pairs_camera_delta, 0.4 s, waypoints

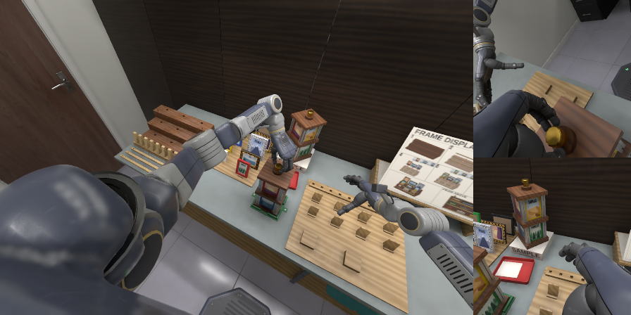R 377 135 663, -51 33 80, 49 -66 58, 96, tips 15 -31 112, 21 124 112, 4 125 113, -13 125 109, -29 120 90. L 167 32 733, 0 66 75, -56 -62 55, 29, tips 13 -26 124, 24 -70 125, 6 -70 124, -10 -43 56, -22 -42 51. Base. Head 30 48. Camera 874, 0 -66 -75

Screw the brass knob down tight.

R: position x=+0 y=+0 z=+0 rotation rx=+0.0 ry=+0.0 rz=+0.0 thumb thumb_x=+0 thumb_y=+0 thumb_z=+0 index index_x=+0 index_y=+0 index_z=+0 middle middle_x=+0 middle_y=+0 middle_z=-1 little little_x=+0 little_y=+2 little_z=-1 | L: position x=+1 y=+1 z=+0 rotation rx=-0.1 ry=-8.4 rz=-9.4 grip=+7 thumb thumb_x=+1 thumb_y=+5 thumb_z=+1 index index_x=+0 index_y=-3 index_z=+1 middle middle_x=+0 middle_y=-2 middle_z=+1 ring ring_x=+0 ring_y=+2 ring_z=+6 little little_x=+1 little_y=+3 little_z=+7 | base forward=+0 left=+0 turn_left=+0.0
